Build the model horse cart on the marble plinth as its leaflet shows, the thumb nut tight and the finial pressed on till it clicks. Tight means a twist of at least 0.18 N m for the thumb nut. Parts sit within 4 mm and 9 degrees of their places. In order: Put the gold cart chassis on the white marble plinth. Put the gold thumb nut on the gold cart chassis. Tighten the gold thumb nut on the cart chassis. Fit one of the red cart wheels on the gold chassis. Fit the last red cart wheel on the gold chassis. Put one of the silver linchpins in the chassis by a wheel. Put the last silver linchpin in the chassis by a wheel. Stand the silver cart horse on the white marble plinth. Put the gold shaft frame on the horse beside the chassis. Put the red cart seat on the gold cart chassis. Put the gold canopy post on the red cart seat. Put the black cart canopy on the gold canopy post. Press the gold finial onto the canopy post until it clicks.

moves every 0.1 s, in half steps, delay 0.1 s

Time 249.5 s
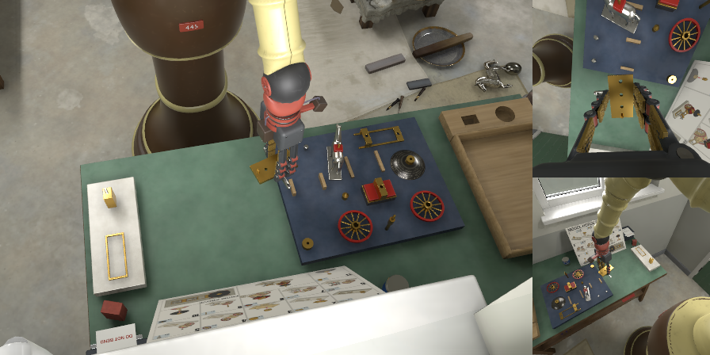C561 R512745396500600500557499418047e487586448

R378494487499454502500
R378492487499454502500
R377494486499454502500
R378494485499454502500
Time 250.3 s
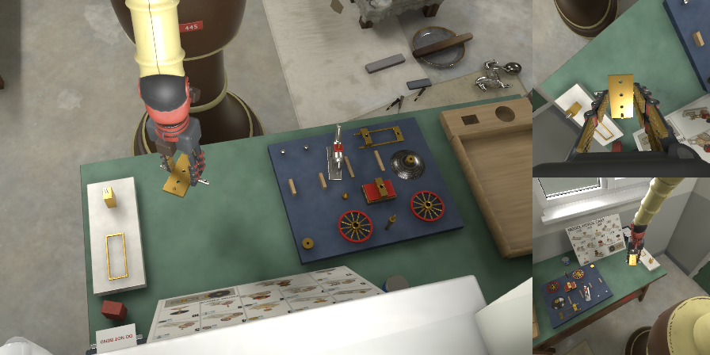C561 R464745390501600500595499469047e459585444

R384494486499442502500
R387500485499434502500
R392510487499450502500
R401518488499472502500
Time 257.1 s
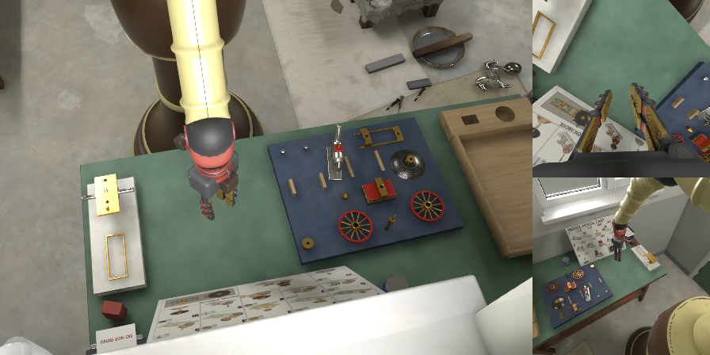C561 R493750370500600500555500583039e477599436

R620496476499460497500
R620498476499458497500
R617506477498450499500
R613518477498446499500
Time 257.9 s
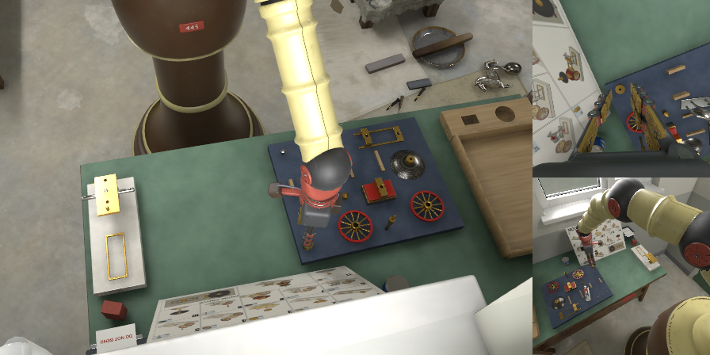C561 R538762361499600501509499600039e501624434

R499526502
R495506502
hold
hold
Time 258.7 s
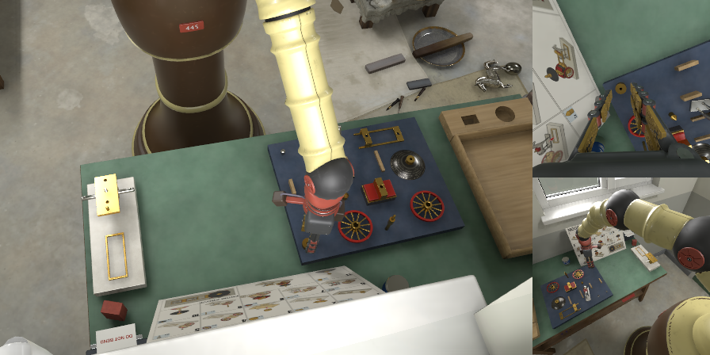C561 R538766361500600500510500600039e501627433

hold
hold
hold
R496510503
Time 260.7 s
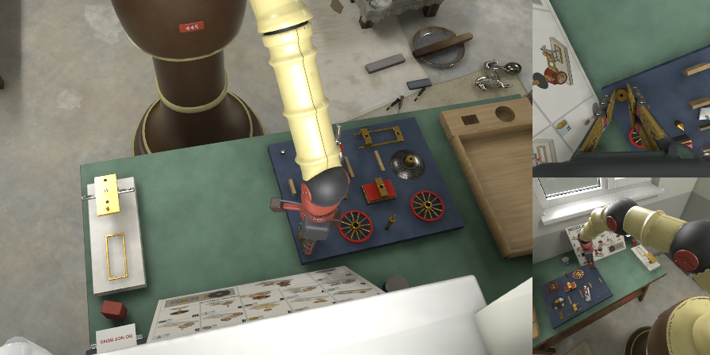C561 R537772361500600500510500600024e502633432

hold
hold
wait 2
R498494504
hold
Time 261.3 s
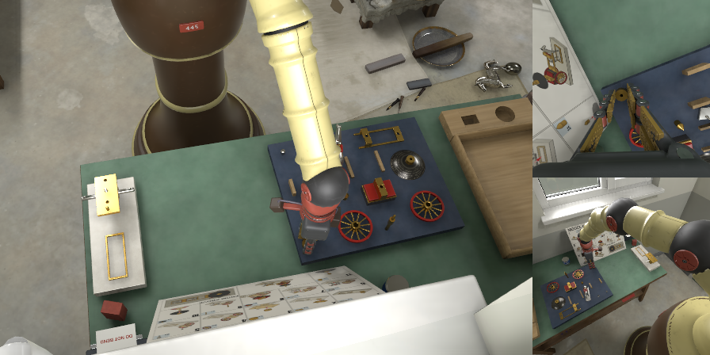C561 R537772361500600500510500600024e502633432

hold
hold
hold
R487480504
R469464509
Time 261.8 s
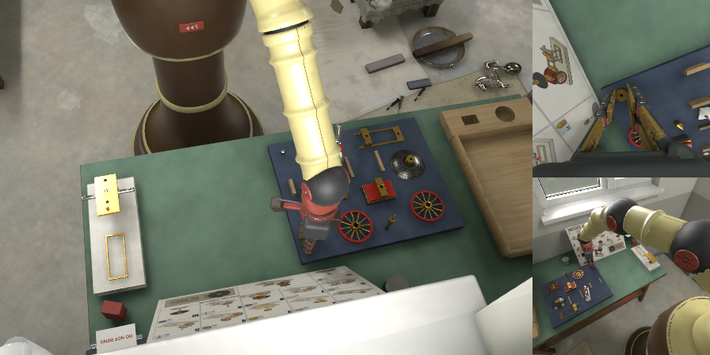C561 R536772361500600500510500600024e501631432

R436454515501494498500
R408458522503484499500
R391466525502470501500
R386472525502460501500
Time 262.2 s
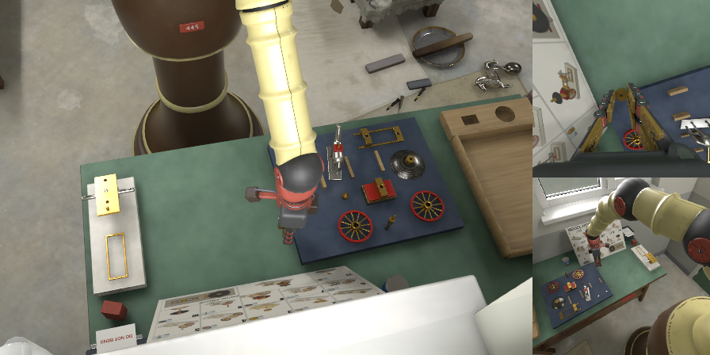C561 R519764365501600500498500600024e492617433

R386476525502462501500
R386478525500468500500
R386478525499470502500
R384478524501470503500
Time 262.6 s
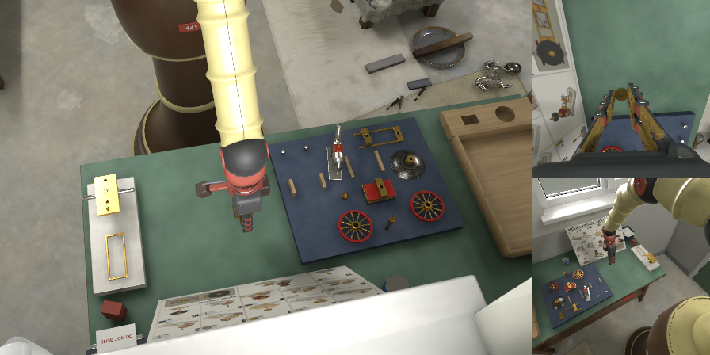C561 R496759370501600500473500596024e478607433

R384478524501470503500
R384478524500472500500
R385478527500472500500
R384478524502470501500
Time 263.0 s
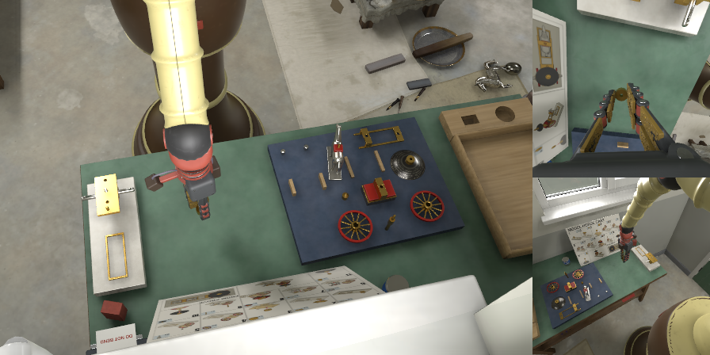C561 R471755375501600500453501588024e464599435

R386478525501470503500
R387478523499470502500
R386478525499466502500
R386480525502462501500
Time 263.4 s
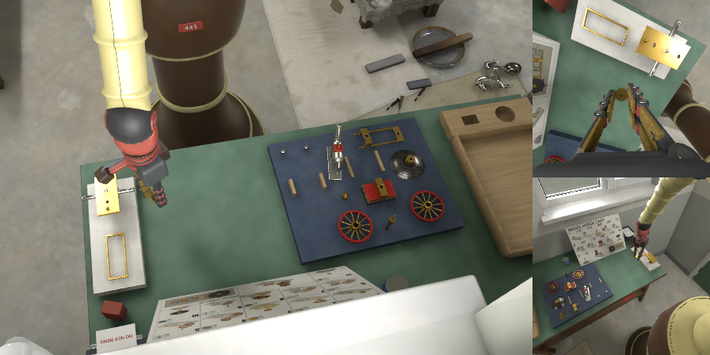C561 R447751380501600500434501575024e449594438

R391484525502466501500
R398490524502474501500
R423500519501486503500
R452508511
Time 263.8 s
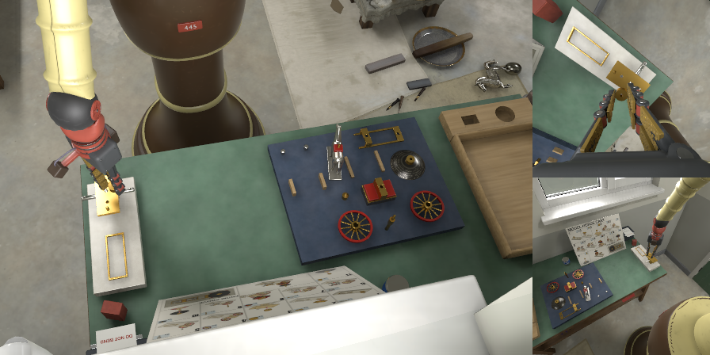C561 R427750384501600501421501561024e438592440

R481506506
R495500504499500502500
hold
hold
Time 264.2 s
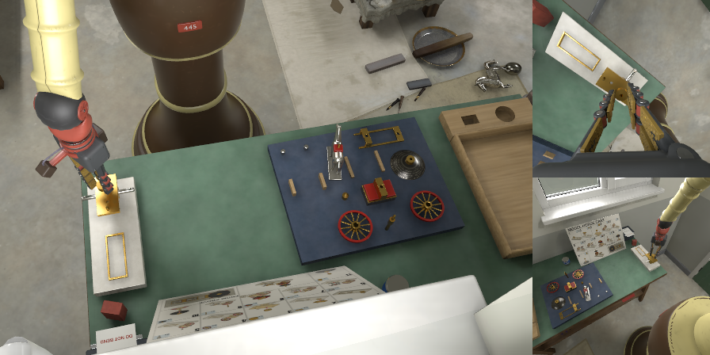C561 R423751385500600500421500561024e435593441

hold
hold
R504498502
R506498501
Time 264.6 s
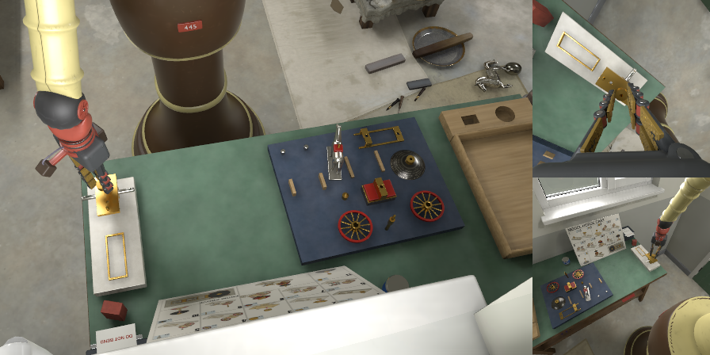C561 R423751385500600500421500561024e435593441

hold
hold
hold
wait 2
R499498502
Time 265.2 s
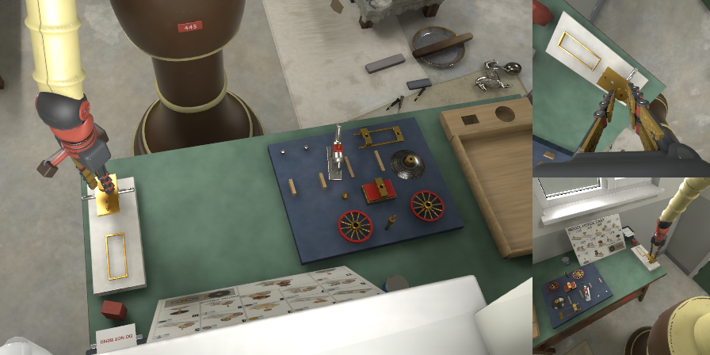C561 R424752385500600500421500561024e435593440

R499502502
R501506503
R501508503
R501506503
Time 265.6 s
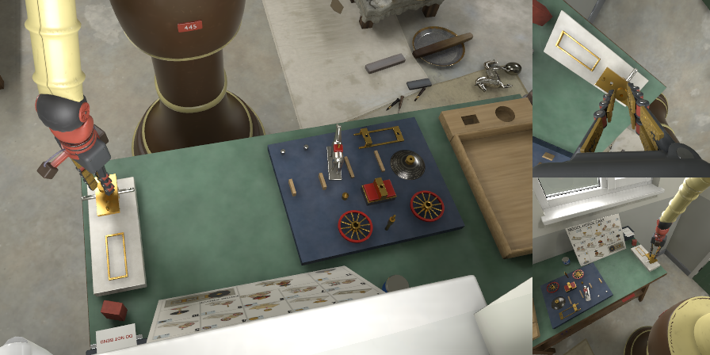C561 R423753385500600501421500561024e435595440

R501506503
R501506503
R501510503
R501508503
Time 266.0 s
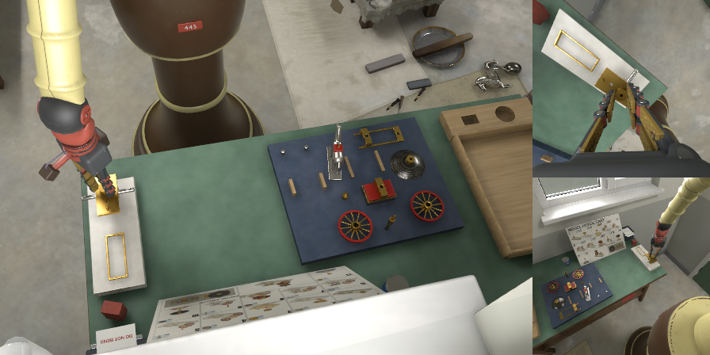C561 R423756385500600500421500561024e434597439

hold
R501496503
hold
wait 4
R500496504500544500500
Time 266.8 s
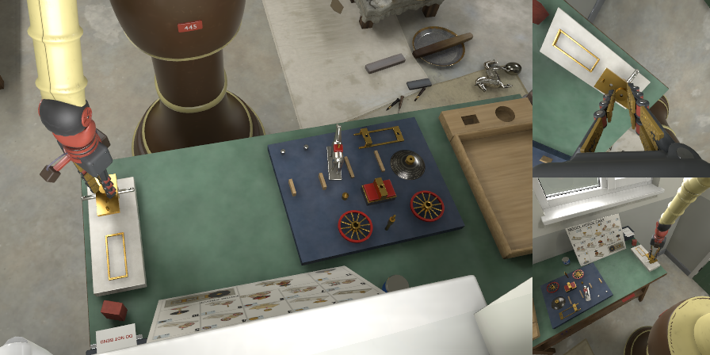C561 R423756384500600500421500561024e434597439

R500496504500590500500
R500496504500610500500
R500496504500610500500
R500496504499610502500
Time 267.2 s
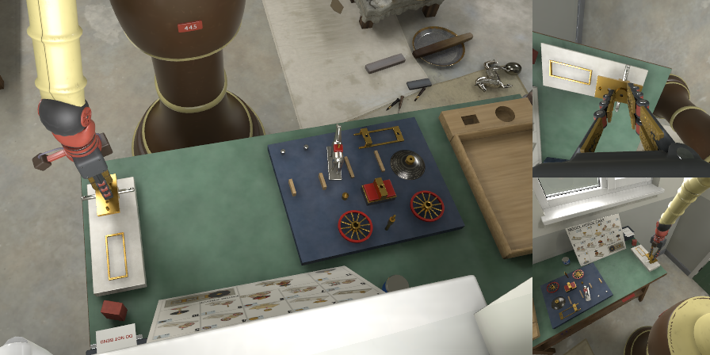C561 R423756384500600500470500595024e434597439

R501496503499610502500
R501496503500612500500
R501496503500612500500
R501496503500610500500
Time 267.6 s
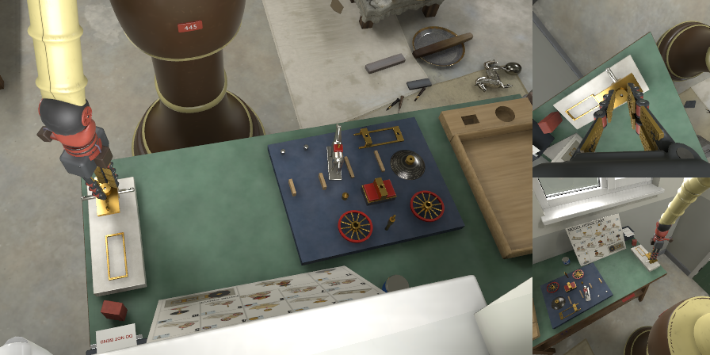C561 R423756385500600500549500587024e434597439

R501496503500610500500
R501496503500610500500
R501496503500610500500
R501496503500610500500
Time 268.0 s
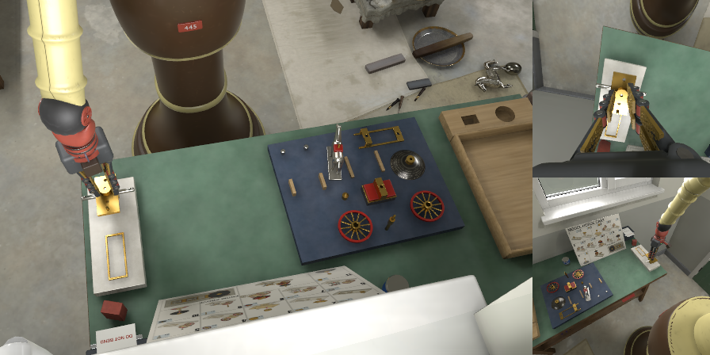C561 R423756385500600500597500526024e434597439

R501496503500610500500
R501496503500610500500
R501496503499610502500
R501496503501610503500
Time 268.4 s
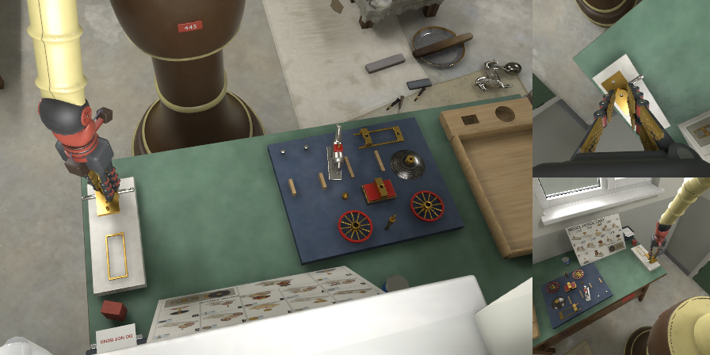C561 R423756385500600500590500457024e434597439

R501496503500610500500
R499496502500610500500
R499496502500610500500
R499496502499610502500
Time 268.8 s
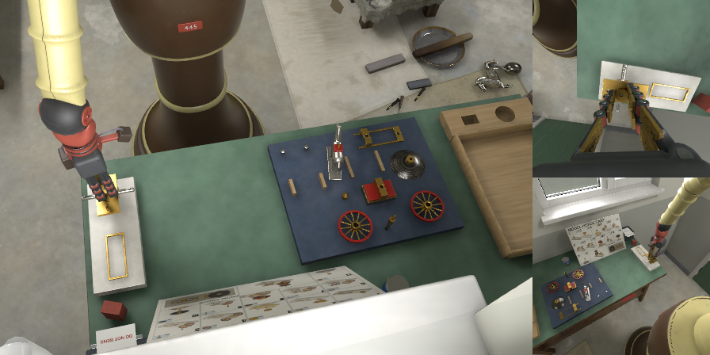C561 R423756385500600500522500402024e434597439

R499496502501610503500
R499496502502610501500
R499496502500612500500
R499496502499612502500
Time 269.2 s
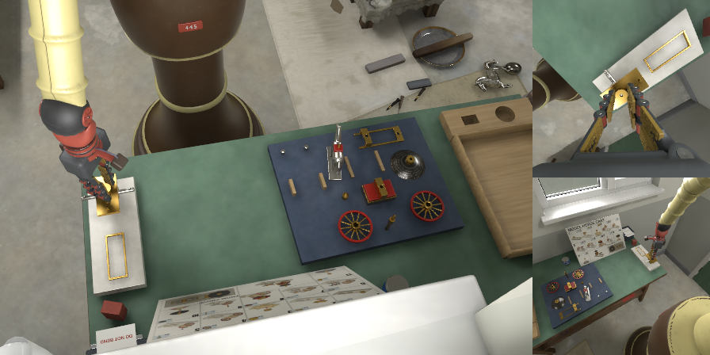C561 R423756385500600501445501417024e434597439

R499496502499610502500
R499496502499610502500
R499498502501602503510
R499498502501566503509
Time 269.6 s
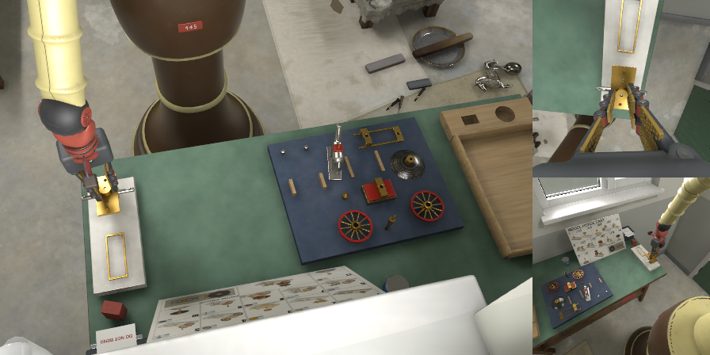C561 R423756385500600500402500482024e434597439

hold
hold
hold
hold
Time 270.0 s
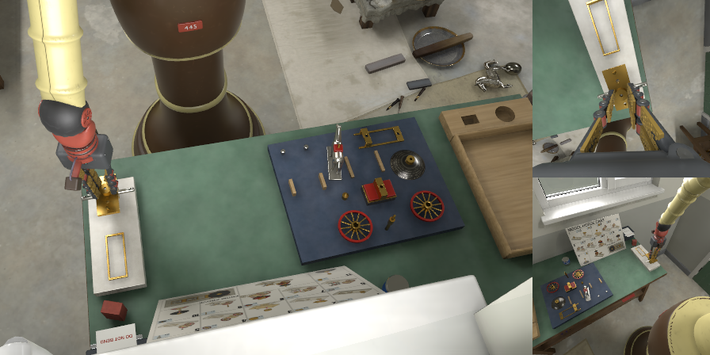C561 R423756385500600501400500502026e434598439

R503496504500500500500
hold
hold
hold
